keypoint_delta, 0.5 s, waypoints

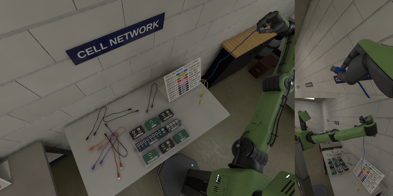R 510 417 540, -86 17 -48, -48 -56 67, 2, tips 17 34 124, 16 58 125, 7 45 63, -10 43 56. Base. Camera 2116, 2 91 42, 100 -2 0

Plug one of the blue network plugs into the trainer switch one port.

R492490482498498504502503498t503529487i506471485m500500500r500500500 B500500500
